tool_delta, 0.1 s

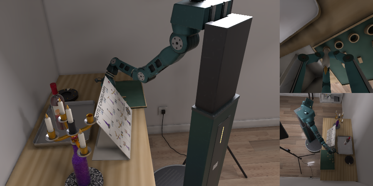R -219 841 1305, 0 99 -12, 82 6 57, 14, tips 0 -15 152, 13 7 152, -13 8 152. Base. Camera 901, -1 52 85, 100 2 0

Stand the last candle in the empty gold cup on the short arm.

R498498476500500500487t500511495i486491491m514492492 B500500500
